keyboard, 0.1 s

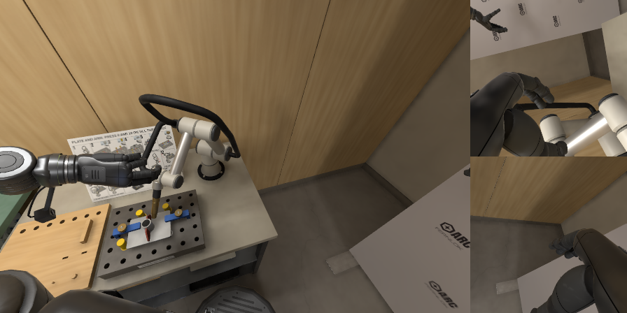R 486 273 180, 0 100 0, 37 0 93, 96, tips 15 -12 123, 21 106 124, 4 106 125, -13 107 122, -28 104 102. L -245 343 312, 30 51 80, -93 0 36, 56, tips 15 -11 124, 24 -83 125, 6 -82 125, -10 -40 66, -22 -39 60. Base. Head 12 44. Camera 708, 0 70 72, 100 0 0

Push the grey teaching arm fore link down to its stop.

esc
